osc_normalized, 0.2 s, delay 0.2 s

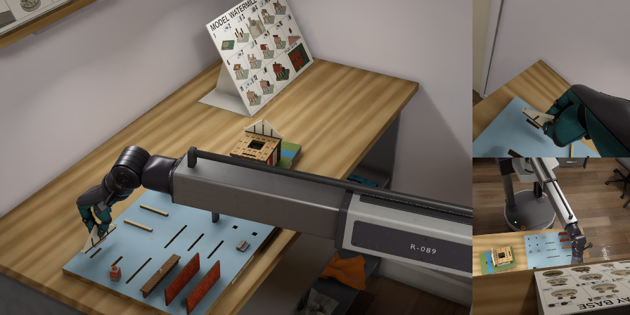R 945 -80 928, 0 0 -100, 95 -32 0, 1, tips 15 39 121, 23 55 121, 6 55 123, -8 28 65, -16 30 56. Base. Camera 336 1049 1954, 20 -80 -56, -97 -24 -2

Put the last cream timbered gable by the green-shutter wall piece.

[-0.188, -0.185, 0.044, 0.007, -0.003, -0.206, 1.00, 0.000, 0.000, 0.000, 0.000, 0.000, 0.000, 0.000, 0.000, 0.000, 0.000, 0.000, 0.000, 0.000, 0.000, 0.000, 0.000, 0.000, 0.000]
